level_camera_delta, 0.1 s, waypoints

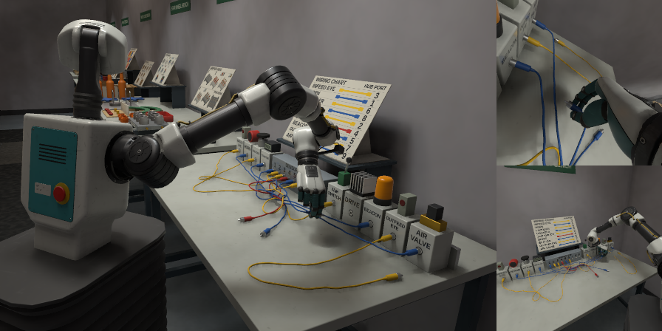R 203 448 1022, -2 100 0, 9 0 -100, 9, tips 17 32 125, 23 57 125, 7 55 125, -10 42 56, -22 41 51. Base. Camera 522, 1 29 96, 100 -3 0

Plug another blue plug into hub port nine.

R503499497500477500491t501525491i498490496m499491495r500499501l501499501 B500500500
